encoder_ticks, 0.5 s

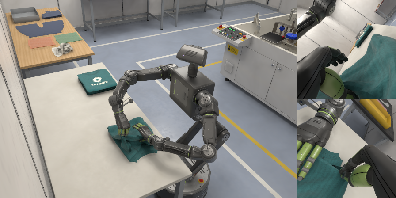R joints 92 9 -91 60 -63 66 132, 537 61 145, 1 -4 -100, -7 100 -4, 0, tips 16 45 124, 22 50 126, 7 52 127, -13 47 121, -28 49 109. L joints 46 51 -67 107 138 -27 -99, 431 35 72, 32 -63 -71, 10 77 -64, 79, tips 15 -1 124, 21 -93 126, 4 -96 125, -12 -96 122, -28 -99 105. Torso joints 369. Base. Camera 984 1186 1274, -39 -72 -58, -89 46 2
3099,2155,1017,2736,1335,2798,3545,0,16,45,124,22,50,126,7,52,127,-13,47,121,-28,49,109,2570,2633,1281,3269,3614,1739,925,79,15,-1,124,21,-93,126,4,-96,125,-12,-96,122,-28,-99,105,369,0,0,2048

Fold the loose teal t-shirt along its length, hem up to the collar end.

3099,2155,1017,2736,1335,2798,3544,0,21,83,101,18,24,112,5,37,118,-13,48,122,-28,48,109,2559,2632,1285,3266,3614,1738,915,62,15,-10,124,21,-85,126,4,-87,125,-12,-87,122,-28,-103,103,369,0,0,2048
